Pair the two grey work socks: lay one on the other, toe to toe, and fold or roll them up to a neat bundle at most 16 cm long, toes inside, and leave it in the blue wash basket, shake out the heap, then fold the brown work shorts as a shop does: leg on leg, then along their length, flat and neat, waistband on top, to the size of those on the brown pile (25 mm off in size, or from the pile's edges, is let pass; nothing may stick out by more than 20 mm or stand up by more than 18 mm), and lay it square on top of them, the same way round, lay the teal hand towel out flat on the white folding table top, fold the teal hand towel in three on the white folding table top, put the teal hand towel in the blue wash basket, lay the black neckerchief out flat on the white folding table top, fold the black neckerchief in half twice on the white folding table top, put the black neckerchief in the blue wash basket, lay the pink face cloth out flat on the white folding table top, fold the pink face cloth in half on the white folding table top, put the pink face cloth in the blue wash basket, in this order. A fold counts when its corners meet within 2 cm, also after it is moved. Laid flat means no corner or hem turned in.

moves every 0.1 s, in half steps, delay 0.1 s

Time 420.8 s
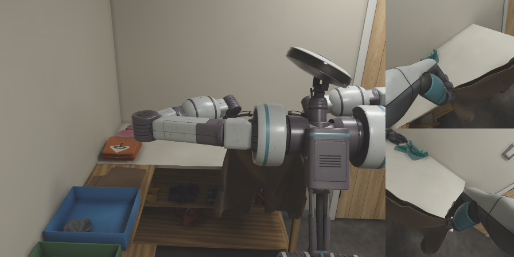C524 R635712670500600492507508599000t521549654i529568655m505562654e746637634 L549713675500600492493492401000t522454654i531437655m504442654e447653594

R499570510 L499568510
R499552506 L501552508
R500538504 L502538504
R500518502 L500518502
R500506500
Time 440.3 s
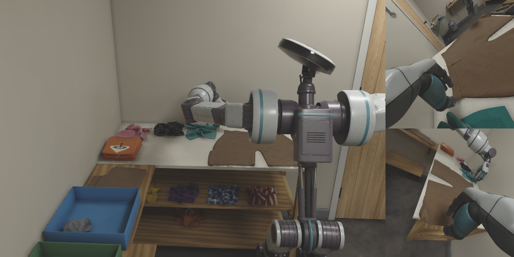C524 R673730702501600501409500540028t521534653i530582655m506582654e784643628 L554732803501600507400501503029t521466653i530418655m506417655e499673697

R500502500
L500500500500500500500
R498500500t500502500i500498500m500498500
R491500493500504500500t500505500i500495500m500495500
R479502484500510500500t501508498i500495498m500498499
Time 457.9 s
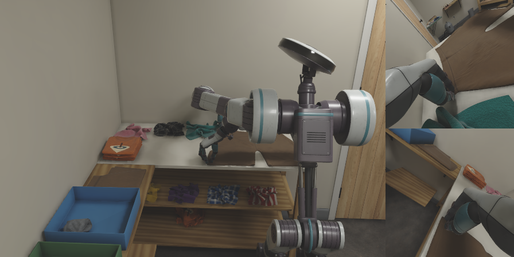C524 R521751698500600501400500507000t521546654i530564655m506568655e660690703 L553749806501600503400500506000t522452654i530432655m506436655e512662707

Rt501507499m500494500 L496506502t500495500
Rt501507499m500494499 Lt501493498i500506498m500502499
Rt501509498i500494498m500498499 Lt502482493i499515495m501505497
Rt503521492i499486494m501495497 Lt503472487i499522491m501509495
Rt504532486i498478490m501492495 Lt504469485i499524489m501510494
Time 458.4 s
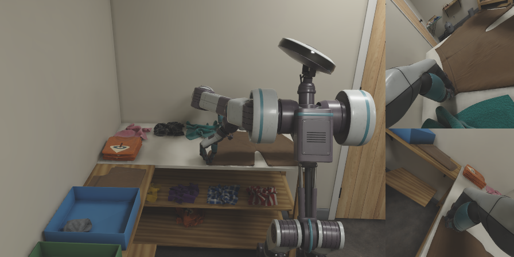C524 R521751698500600501400500507000t520550654i530562655m506562654e660690703 L553749807500600503400500506000t521446653i529434655m506440654e511662707

Rt505534484i498477489m501491495 L498508502m501509495
Lt505471486
hold
L496506502
R500506500
hold
L498508500
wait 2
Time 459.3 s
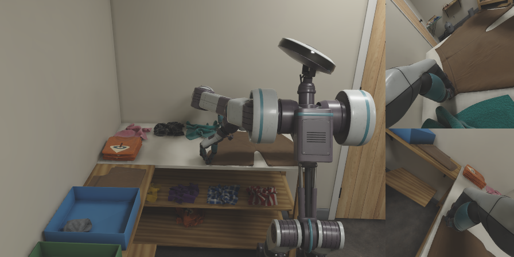C524 R521751698500600501400500507000t519553653i530562655m506561653e660690703 L553749807500600503400500506000t521445652i530434655m506441653e511662707

hold
L498506502
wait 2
Re498512496 L498504500
R500502502e499522492 L498502500
R500498502e499526490 L498498502
R500492502e499520490 L498494502500502502500
R500486500e498508496 L498490500
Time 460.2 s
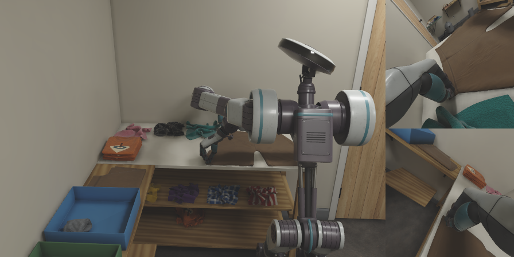C524 R521751698500600500400500507000t519553653i530562655m506561653e661695701 L553748807500600503400500507000t521445652i530434655m506441653e511661707

R500484498e498498500 L502486500
R500486500498498498500 L502488498
R500488500 L502486500
R500492500500500500500 L500492500
R500494500 L500494502
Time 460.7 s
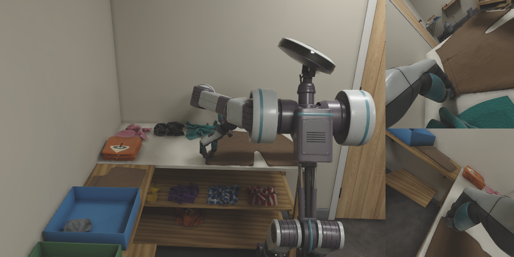C524 R521747698501600500400501506000t519553653i530562655m506561653e660693701 L553745807499600503400499507000t521445652i530434655m506441653e510659707

Rt502499500i500502500m499504501 Lt501499500i500504499m500496501
hold
Rt502500500m500503501
Rt503513495i499491496m500497498 Lt500497498i500505498m499499500
Rt502512496i499492497m501496499 Lt500498498i500504498m499499500
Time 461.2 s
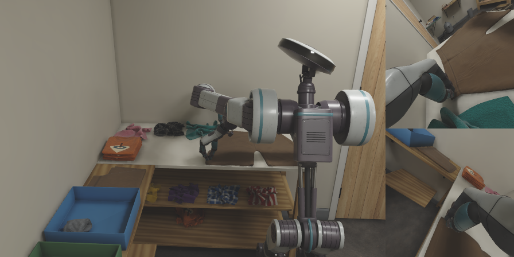C524 R521746698500600500400500507000t520551653i530565655m506564654e660693701 L553745807500600503400499507000t521447653i530434656m506437654e510659707

Rt502506498i500496498m500498499 Lt500499499i500503499
Rt502501499i500499499m500500501
hold
Rt501502499i500498500
R502500500t501501500i500499500m500501500 Lt501499499i500501499
